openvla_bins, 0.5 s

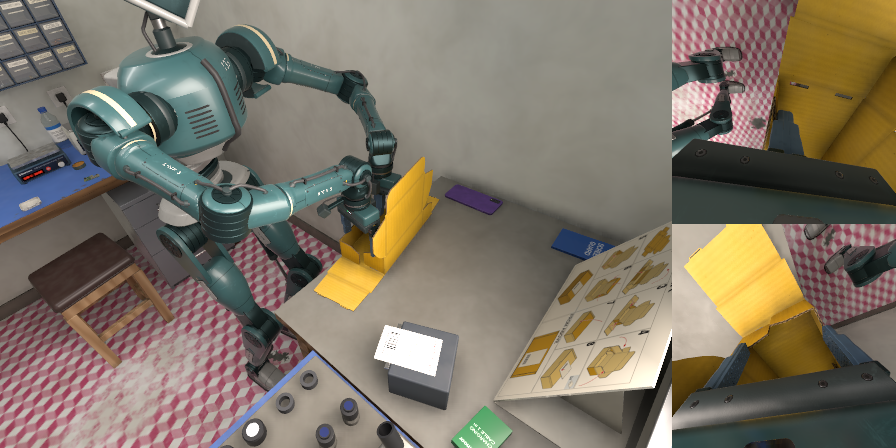R 63 40 952, 11 74 67, -58 -50 65, 102. L 126 -39 1074, 6 81 58, 81 30 -50, 0. Base. Camera 729, -12 -75 -65

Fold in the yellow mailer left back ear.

128 128 128 128 128 128 236 164 83 109 98 125 137 0 128 128 128
